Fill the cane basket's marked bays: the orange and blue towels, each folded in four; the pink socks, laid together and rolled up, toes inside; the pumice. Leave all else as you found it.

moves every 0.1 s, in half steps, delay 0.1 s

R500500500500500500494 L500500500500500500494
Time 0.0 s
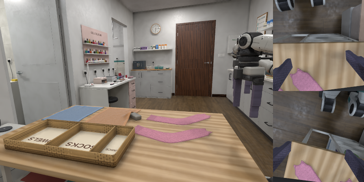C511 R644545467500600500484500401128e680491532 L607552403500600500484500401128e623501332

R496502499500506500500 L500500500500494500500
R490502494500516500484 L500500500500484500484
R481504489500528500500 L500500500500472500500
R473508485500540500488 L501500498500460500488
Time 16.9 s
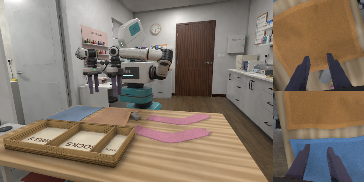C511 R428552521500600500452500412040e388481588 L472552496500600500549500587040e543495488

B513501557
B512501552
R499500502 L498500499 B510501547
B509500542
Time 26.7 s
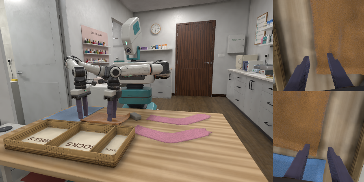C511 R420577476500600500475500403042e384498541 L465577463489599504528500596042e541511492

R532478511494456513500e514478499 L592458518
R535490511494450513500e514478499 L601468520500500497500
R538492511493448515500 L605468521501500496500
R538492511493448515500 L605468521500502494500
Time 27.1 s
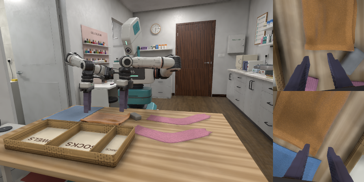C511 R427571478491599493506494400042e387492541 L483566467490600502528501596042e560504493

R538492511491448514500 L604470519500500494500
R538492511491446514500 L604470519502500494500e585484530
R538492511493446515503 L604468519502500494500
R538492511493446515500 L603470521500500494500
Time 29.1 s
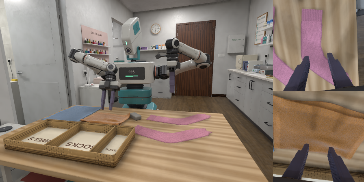C511 R452573485486590459595500469045e395488537 L552545479500600500528500596042e611503518

R500540497500504500500e509516484
R498532499
R500528500500500500489
R502514501500500500500
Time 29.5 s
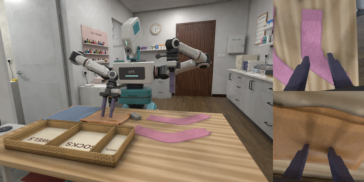C511 R452584484485590459594501466045e397491533 L552545479500600500528500596042e611503518

R500506503500500500490
R500506503500500500490
R500506503501500498490
R502506504503500500490
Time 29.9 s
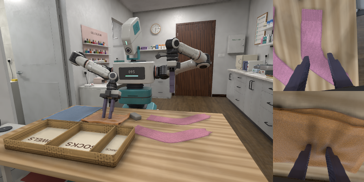C511 R452585484485590458594500466035e398492533 L552545479500600500528500596042e611503518

R500506506502500501490
R500506506502500501490
R500506506503500500491
R500506503501500498492
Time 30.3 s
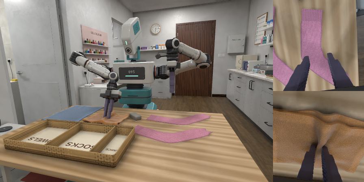C511 R452585484484590459594501466016e398492532 L552545479500600500528500596042e611503518

R499506502501500498495
R499506502503500500495
R498502499
R498486499
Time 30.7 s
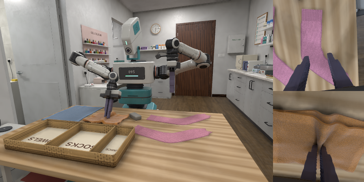C511 R452585484485590459594500465008e398492533 L552545479500600500528500596042e611503518

R498464499500500500500
R498436499
R500412500
R501400498e494454535
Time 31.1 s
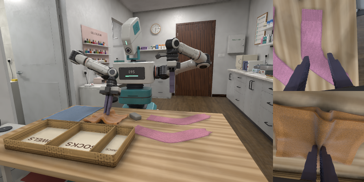C511 R452577484485590459594500466007e397489535 L552545479500600500528500596042e611503518

R500396497e497456534
R498396496e499464533
R496398492e500468528
R491404482e502474523
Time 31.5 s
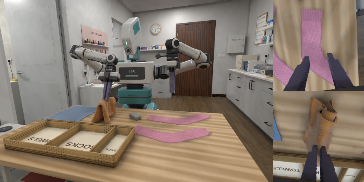C511 R452554484485590459594500466007e396480543 L552545479500600500528500596042e611503518

R488414477e504480517
R487436478
R490456484
R495478491
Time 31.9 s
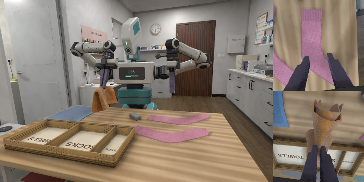C511 R450536480485590460594500466007e396475547 L552545479500600500528500596042e611503518

hold
hold
hold
hold
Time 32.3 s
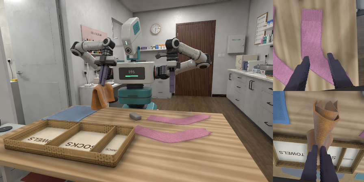C511 R449533479485590459594500466007e396475547 L552545479500600500528500596042e611503518

hold
hold
hold
R489500483
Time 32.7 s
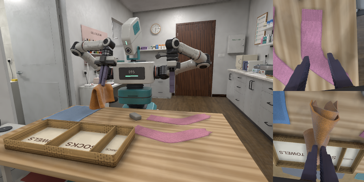C511 R449533479485590459594501466007e396475547 L552545479500600500528500596042e611503518

R477500462500498500500
R464502441
R455502423500498500500
R450502413e504520477
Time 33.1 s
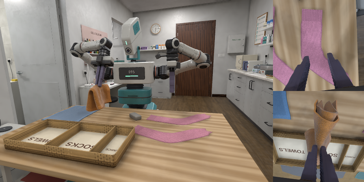C511 R444533471485590459594501466007e396477545 L552545479500600500528500596042e611503518

R447500411498496499500e509518476
R445498410
R445500410499498502500
R447502408499498502500
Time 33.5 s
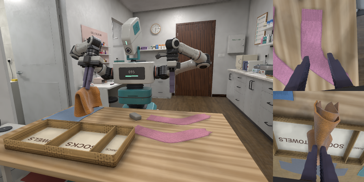C511 R432533451487590459595500468007e398482539 L552545479500600500528500596042e611503518

R447500411497496500500
R452498418
R458498426
R463506435499498502500
